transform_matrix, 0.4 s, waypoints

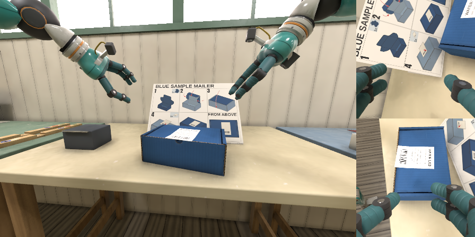R 539 -119 1011, 11 61 -79, 99 -17 0, 40, tips 0 -29 146, 12 28 147, -12 28 147. L 616 222 1024, 69 -46 -56, -68 -13 -72, 74, tips 0 46 146, 12 -45 147, -12 -45 147. Base. Camera 192 9 999, 98 9 -17, 9 -100 0
right matrix: 0.132 0.985 0.109 0.539 0.777 -0.171 0.605 -0.119 0.615 0.005 -0.788 1.011; gripper: 0.040; thumb: 0.000 -0.029 0.146; index: 0.012 0.028 0.147; middle: -0.012 0.028 0.147
left matrix: -0.259 -0.680 0.686 0.616 -0.879 -0.129 -0.459 0.222 0.400 -0.722 -0.565 1.024; gripper: 0.074; thumb: 0.000 0.046 0.146; index: 0.012 -0.045 0.147; middle: -0.012 -0.045 0.147
base: 0.000 0.000 0.000

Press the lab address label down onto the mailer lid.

right matrix: 0.134 0.986 0.103 0.540 0.779 -0.169 0.604 -0.130 0.613 -0.001 -0.790 1.015; gripper: 0.045; thumb: 0.000 -0.031 0.146; index: 0.012 0.031 0.147; middle: -0.012 0.030 0.147
left matrix: -0.258 -0.680 0.686 0.615 -0.879 -0.128 -0.458 0.221 0.400 -0.721 -0.565 1.024; gripper: 0.075; index: 0.012 -0.046 0.147; middle: -0.012 -0.046 0.147
